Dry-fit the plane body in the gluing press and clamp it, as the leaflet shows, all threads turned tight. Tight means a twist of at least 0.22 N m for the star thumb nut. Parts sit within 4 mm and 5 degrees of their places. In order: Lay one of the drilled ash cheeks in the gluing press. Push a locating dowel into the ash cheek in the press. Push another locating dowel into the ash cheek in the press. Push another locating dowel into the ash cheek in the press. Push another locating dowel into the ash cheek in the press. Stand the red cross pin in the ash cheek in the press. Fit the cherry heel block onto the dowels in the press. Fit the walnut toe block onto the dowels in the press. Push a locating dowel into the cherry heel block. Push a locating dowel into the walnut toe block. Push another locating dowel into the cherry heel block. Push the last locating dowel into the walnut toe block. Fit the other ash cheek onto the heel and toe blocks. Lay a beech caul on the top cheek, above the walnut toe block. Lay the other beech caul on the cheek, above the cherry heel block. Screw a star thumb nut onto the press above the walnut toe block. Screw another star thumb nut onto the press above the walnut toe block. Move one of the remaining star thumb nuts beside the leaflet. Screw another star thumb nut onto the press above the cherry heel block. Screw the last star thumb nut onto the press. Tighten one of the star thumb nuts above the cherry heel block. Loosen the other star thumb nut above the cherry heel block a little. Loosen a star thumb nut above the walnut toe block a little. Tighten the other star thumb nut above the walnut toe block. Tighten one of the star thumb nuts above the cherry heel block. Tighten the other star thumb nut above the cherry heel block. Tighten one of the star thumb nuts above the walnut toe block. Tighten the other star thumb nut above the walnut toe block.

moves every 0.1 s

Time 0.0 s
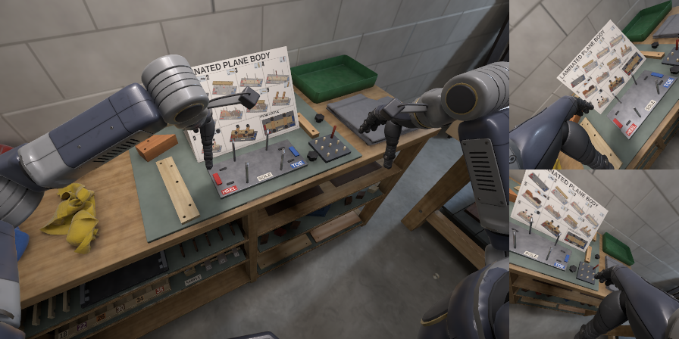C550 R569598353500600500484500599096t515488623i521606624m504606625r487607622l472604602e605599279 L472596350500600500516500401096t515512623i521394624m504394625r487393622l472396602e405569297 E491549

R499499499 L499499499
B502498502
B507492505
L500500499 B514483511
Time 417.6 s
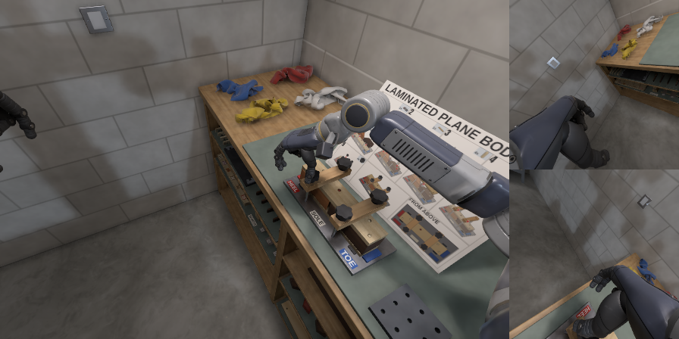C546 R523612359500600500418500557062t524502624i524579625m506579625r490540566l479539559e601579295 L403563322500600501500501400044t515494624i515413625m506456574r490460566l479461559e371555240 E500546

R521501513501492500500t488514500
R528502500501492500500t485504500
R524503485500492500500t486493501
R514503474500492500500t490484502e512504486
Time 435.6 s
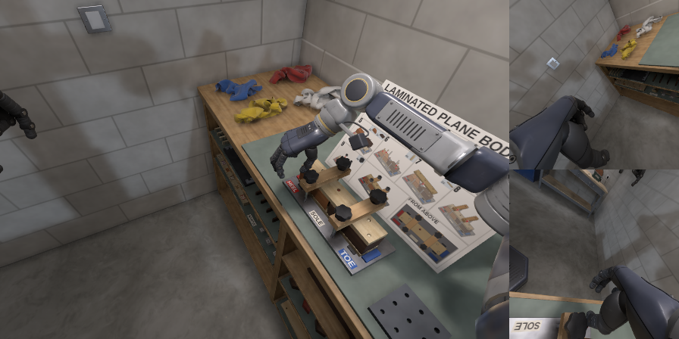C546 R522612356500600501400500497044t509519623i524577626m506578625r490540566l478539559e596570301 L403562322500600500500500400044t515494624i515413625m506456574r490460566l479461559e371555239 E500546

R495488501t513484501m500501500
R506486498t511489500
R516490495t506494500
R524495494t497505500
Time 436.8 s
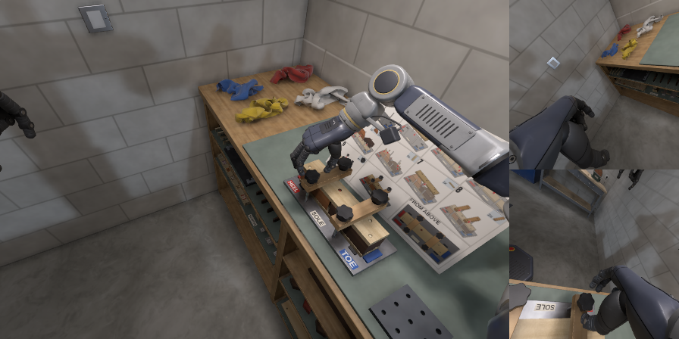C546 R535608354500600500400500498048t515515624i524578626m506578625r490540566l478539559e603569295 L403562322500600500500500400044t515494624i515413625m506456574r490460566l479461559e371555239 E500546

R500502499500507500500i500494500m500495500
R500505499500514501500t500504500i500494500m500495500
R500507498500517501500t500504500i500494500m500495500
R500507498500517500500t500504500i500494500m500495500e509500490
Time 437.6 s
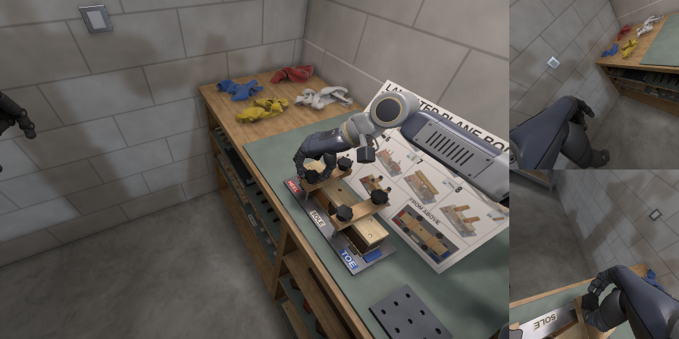C546 R535612354500600501410499543031t514521625i524568626m506567626r490540566l478539559e610569288 L403563322500600500500500400044t515494624i515413625m506456574r490460566l479461559e371555239 E500546

R502501500500509500500t502518495i498489497m500494497r500500499l501500499
R502500499500505500500t504535488i497481494m499486494r500500497l501500497
R502500499500513500500t506545480i496475491m499480491
R501499500500524500500t506543481m499480491r500500497l501500497e506484494
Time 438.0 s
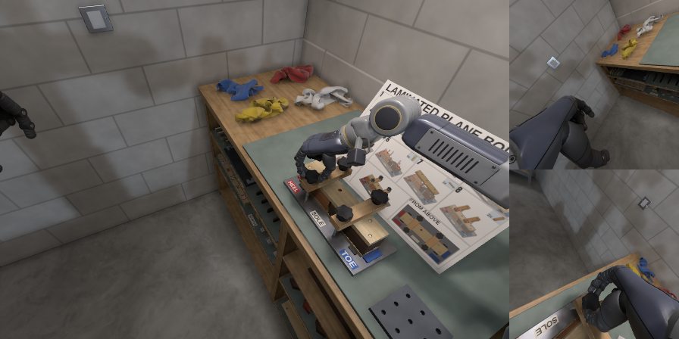C546 R535612354500600500419500558027t512524624i523566626m507567625r490540563l479539557e611568286 L403563322500600500500500400044t515494624i515413625m506456574r490460566l479461559e371555239 E500546

R502499500500530500500m499479491r500500497
R502499501501530500500t511543480m498478490l500500498
R503499501501528499500t515543480r500500497l500500498
R504499501500524499500e496483505
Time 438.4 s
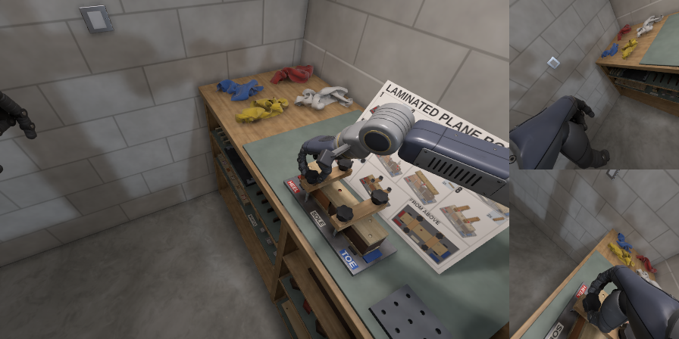C546 R534612354500600501449499586026t507525624i523564625m509567625r490540559l479539554e613560285 L403563322500600500500500400044t515494624i515413625m506456574r490460566l479461559e371555239 E500546

R504499501500515500500t518543480i498479492m496477489r500501497l500501498
hold
Rt518544479
Rt518544479r499501499l500501499
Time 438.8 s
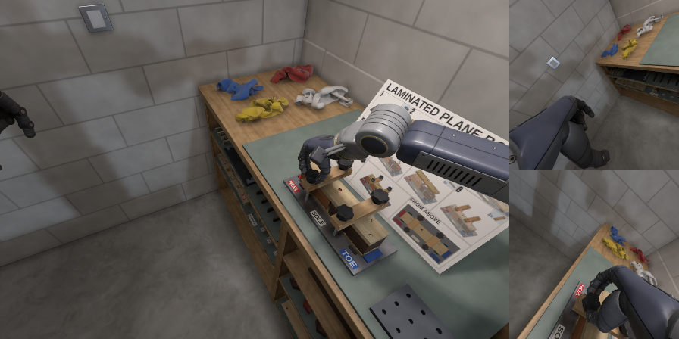C546 R534612354499600501456499590027t509524624i525564626m506568625r490541557l479540552e612557285 L403562322500600500500500400044t515494624i515413625m506456574r490460566l479461559e371555239 E500546

R503499500500503499500
R502499499500511499500
R499499498500517500500t514543479i494476490m501482491r500501499l500501499
R499499499500514500500
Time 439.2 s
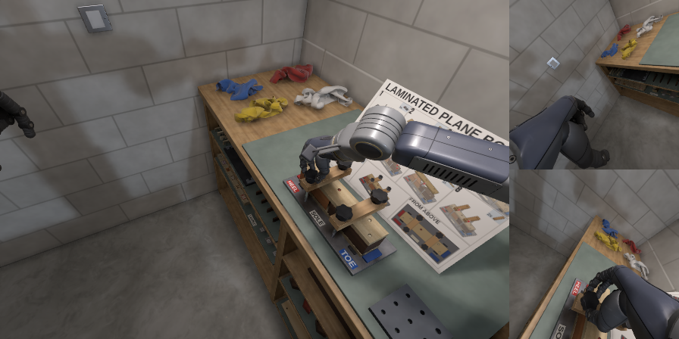C546 R535612354500600501470499596024t511526624i527565626m504564624r490542556l478542551e611556287 L403562322500600500500500400044t515494624i515413625m506456574r490460566l479461559e371555239 E500546

hold
hold
Rt518542480i493476490r500501500
R499499499499502500500
R499499499499509500500
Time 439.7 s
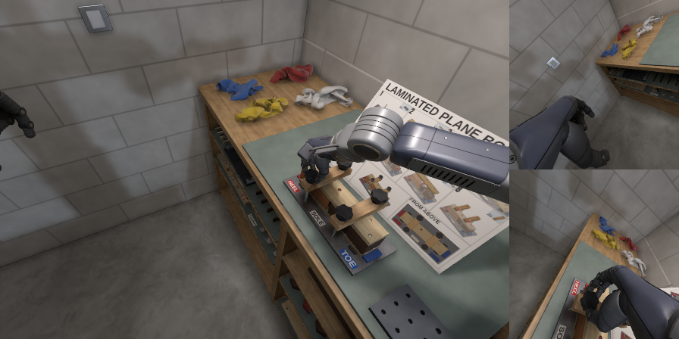C546 R535612354500600501473499596024t510526624i525565626m504564624r490543556l478542551e610556287 L403562322500600500500500400044t515494624i515413625m506456574r490460566l479461559e371555239 E500546

R498499499500517500500t519543479i495475489e491494511
R498499498500520500500
R498499499500519500500
R497499499500512500500i491474489m501484493
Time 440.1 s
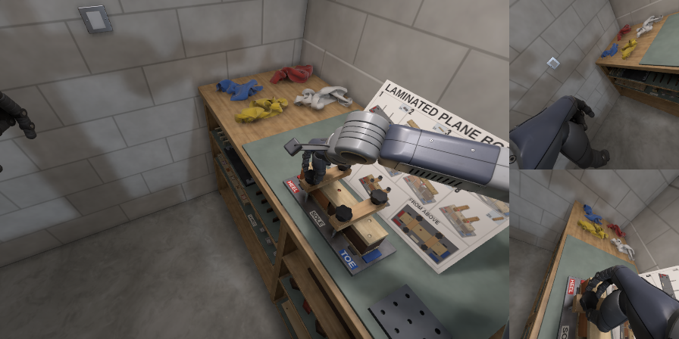C546 R535612354500600501495499600022t511526624i529564625m505563624r490543556l478542551e606555291 L403562322500600500500500400044t515494624i515413625m506456574r490460566l479461559e370555239 E500546

hold
Rt520543478i490474488
hold
R496499499499502500500
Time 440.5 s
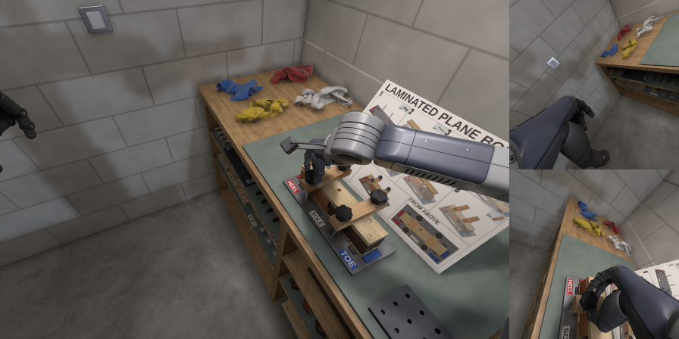C546 R535612354500600501501499600023t510526624i525565626m506563624r490543556l478542551e606555292 L403562322500600500500500400044t515494624i515413625m506456574r490460566l479461559e370555239 E500546

R497499498499509500500
R497499498500516501500t520543478i495473488e488498512
R496499498500518501500
R496499499500516500500
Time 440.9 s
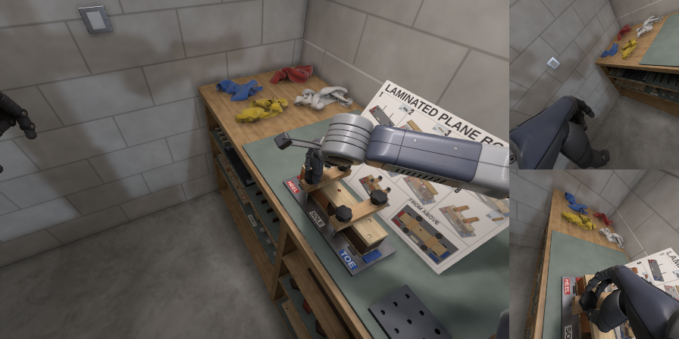C546 R536613354500600501520499598021t510527623i531563625m507563624r490543556l478542551e603554295 L402563322500600500500500400044t515494624i515413625m506456574r490460566l479461559e370555239 E500546

R494499499500510500500i488472487m498483492
hold
hold
Ri492473487m501484492
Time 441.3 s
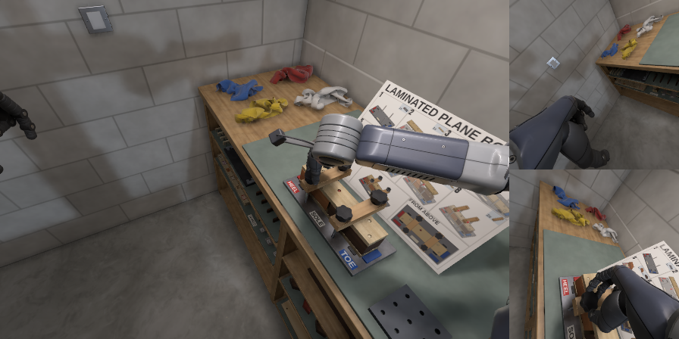C546 R535613354500600501527499596021t506527623i527564625m504563624r490543556l478542551e601554297 L403563322500600500500500400044t515494624i515413625m506456574r490460566l479461559e371555239 E500546

R500499499500500500500
hold
Ri495473488
hold
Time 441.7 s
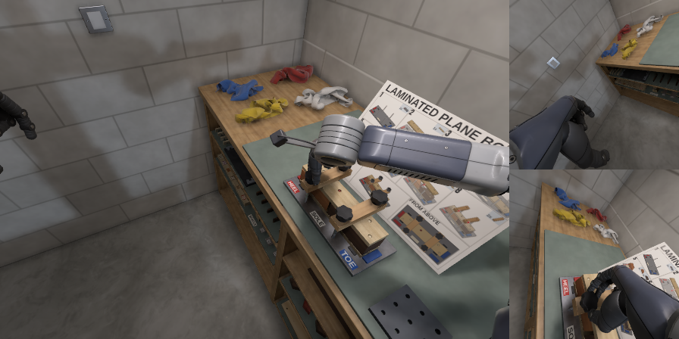C546 R536613354500600502526498597022t507527623i525566626m506563624r490543556l478542551e601554297 L403563322500600500500500400044t515494624i515413625m506456574r490460566l479461559e371555239 E500546

R500499499500500500500
hold
hold
hold
R500499499500500500500
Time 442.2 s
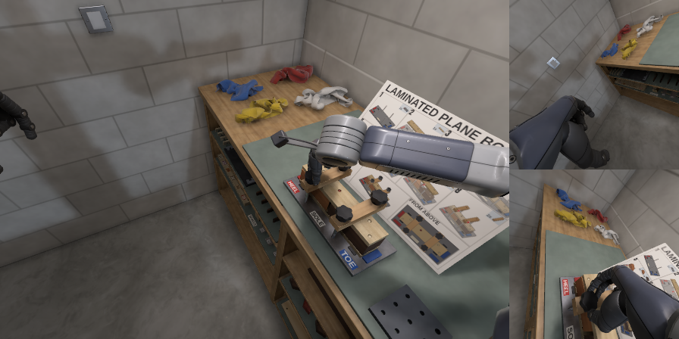C546 R536613354500600502524498597023t507527623i525566626m506563624r490543556l478542551e602555296 L403563322500600500500500400044t515494624i515413625m506456574r490460566l479461559e371555239 E500546

hold
hold
hold
hold
R498499499499500500500t514525492i497483494m500491496
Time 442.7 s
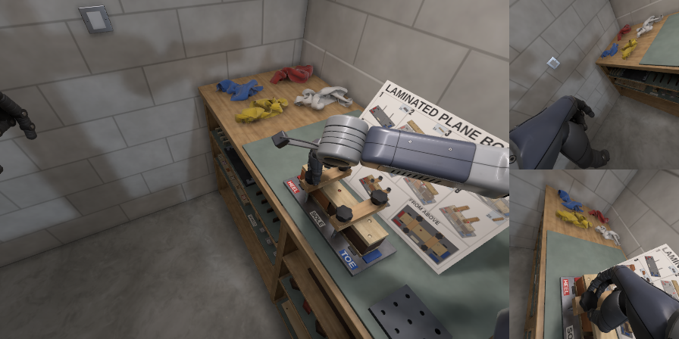C546 R536613354500600502522498597023t508527623i525566626m506563624r490543556l478542551e602555296 L403563322500600500500500400044t515494624i515413625m506456574r490460566l479461559e371555239 E500546

R496499499498495500500t501502500i500498500m500499500
R496499499499490500500t500499500i500501500m500501500
R497499499500489500500t500498500i499503500m500503500
R498499498500495500500t501497500i499504500m500503500
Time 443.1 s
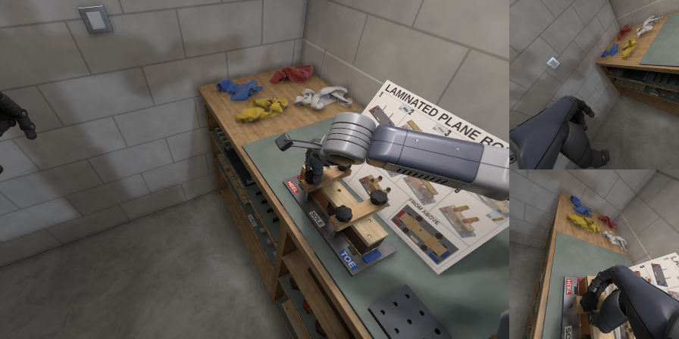C546 R535613354500600500510499599028t506524623i525568626m505565624r490543556l478542551e604555294 L403563322500600500500500400044t515494624i515413625m506456574r490460566l479461559e371555239 E500546

R498498498500504500500t503494500i500506500m500507500r500499502l500499501
R499491499500512500500t506487500i500511499m501516500r500498503l500498504e492493508
R501483500500516500500t506491500i499508499m501517500r500497504l501497504e488488510
R506481502t504496501i499505500m501507501r500499506l501499505e497488502
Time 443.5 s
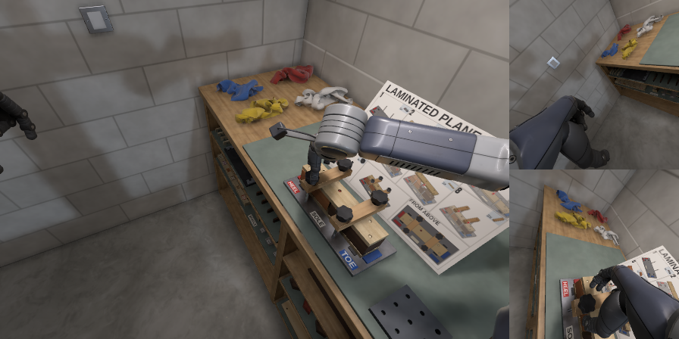C546 R535609354500600501524499597051t512513624i524578625m506581625r490541559l478539554e601553297 L403563322500600500500500400044t515494624i515413625m506456574r490460566l479461559e371555239 E500546

R511484504500499500500t503501501m500499501
R520491508500491500500r500500504l500500503
R528499513500486500500m500498500
R533503517500483500500r500500502l500500502
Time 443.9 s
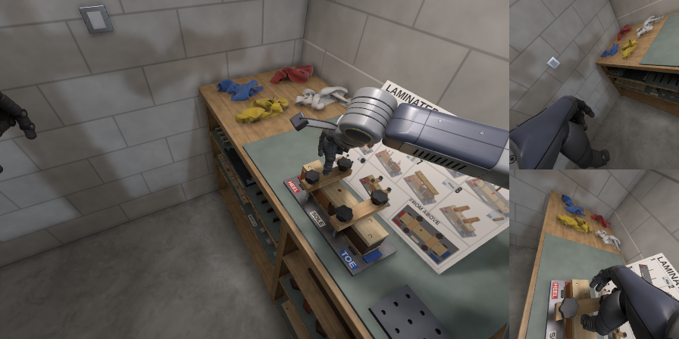C546 R542605359500600500514500599051t515514624i524580626m506580625r490540565l478539558e607552291 L403563322500600500500500400044t515494624i515413625m506456574r490460566l479461559e371555239 E500546

R535504518500481500500e520510476
R532503516500483500500r500500501e515510481
R527503513500486500500e510511487
R518504509501490500500e505508493
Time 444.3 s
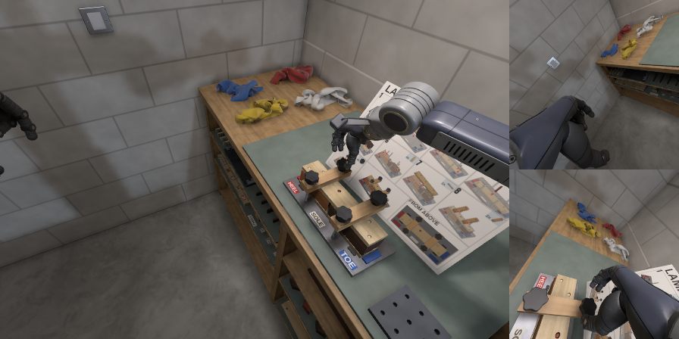C546 R557608367500600500488500599051t515514624i524580626m506580625r490540566l478539559e614557283 L403563322500600500500500400044t515494624i515413625m506456574r490460566l479461559e371556239 E500546

R510506504501494500500
R504504501
hold
hold
hold
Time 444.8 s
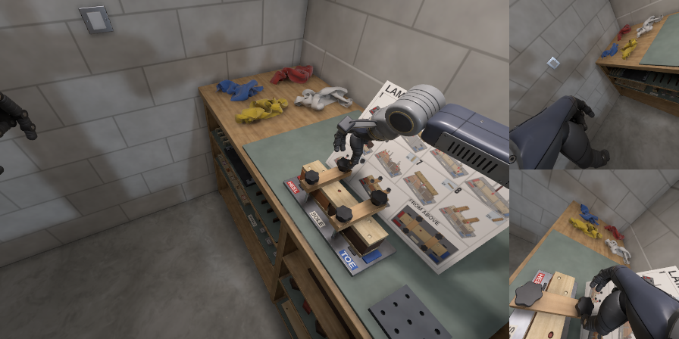C546 R558609368500600500484500599051t515514624i524580626m506580625r490540566l478539559e615559281 L403563322500600500500500400044t515494624i515413625m506456574r490460566l479461559e371556239 E500546

hold
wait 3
R500504497500492500500t500505500i500495500m500495500
R500508495500484500500
R501509494500482501500t500505500i500494500m500495500
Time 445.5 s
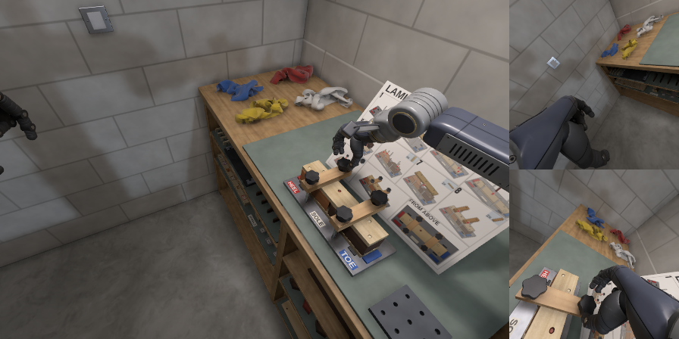C546 R558611367500600500473500596044t515517625i524576626m506576625r490540566l478539559e615561280 L403563322500600500500500400044t515494624i515413625m506456574r490460566l479461559e371556239 E500546

R501508494500482501500t500499500i500494500m500495500
R500505496500482500500i500494500m500495500
R500501499500483500500i500494500m500495500e499507501
R500499499500489500500i500494500m500495500
